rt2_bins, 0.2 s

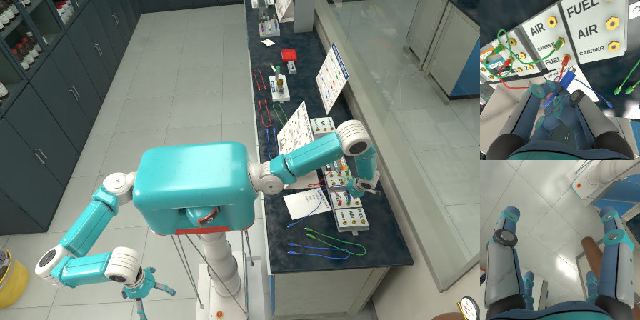R 401 -120 1290, 0 0 -100, 0 100 0, 126, tips 0 -73 123, 72 0 123, 0 72 123, -72 0 123. L -100 650 1018, -34 -12 -93, 85 37 -36, 0, tips 0 -17 96, 8 0 124, 0 16 70, -7 0 124. Base. Camera 731 227 2226, -67 -5 -74, 3 100 -8

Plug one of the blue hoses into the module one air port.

0 128 128 128 128 128 128 0 128 128 128 128 128 128 128 128 128 128 128 128 118 148 146 113 157 131 255 128 128 128 128 128 128 128 128 128 128 128 128 128 128 128
